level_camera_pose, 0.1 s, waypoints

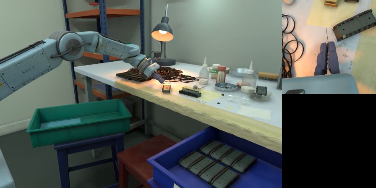R 89 240 909, 73 61 -31, -40 2 -92, 3. Base. Camera 1016, -1 32 95, 100 2 0
R522560477573561469460502408003 B500500500

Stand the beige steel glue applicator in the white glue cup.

R527554476572566479452525416000
